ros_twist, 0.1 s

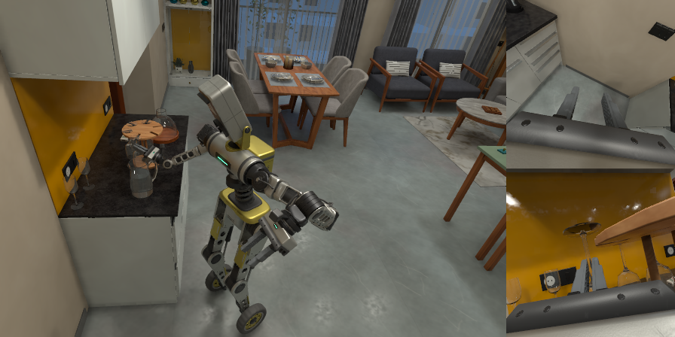R 268 -655 196, 61 -69 39, -75 -66 0, 7. L 396 551 527, 74 -20 -64, -25 -97 0, 42. Base. Camera 794 985 1211, -54 -62 -57, -79 61 9

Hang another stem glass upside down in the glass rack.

right_twist: {linear: {x: -0.027, y: -0.040, z: 0.006}, angular: {x: 0.01, y: -0.05, z: -0.04}}
right_gripper: {position: 0.000}
left_twist: {linear: {x: 0.000, y: 0.000, z: 0.000}, angular: {x: 0.00, y: 0.00, z: 0.00}}
left_gripper: {position: 0.042}
cmd_vel: {linear: {x: 0.000, y: 0.000}, angular: {z: 0.00}}
